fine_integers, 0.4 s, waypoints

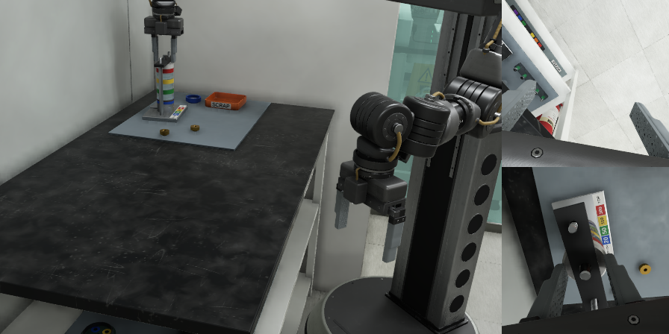R 485 -661 972, 0 0 -100, -79 61 0, 44. L 549 348 880, 0 0 -100, 0 100 0, 110. Base. Camera 1145 935 1348, -49 -78 -39, -86 51 4
48508,-66088,97224,13781,-28223,-44,4365,54911,34768,88006,2,-31411,-3,11000,0,0,0

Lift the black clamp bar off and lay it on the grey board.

48527,-66123,97212,13791,-28257,76,3382,54920,34777,88001,2,-31413,-1,11000,1,-1,-2
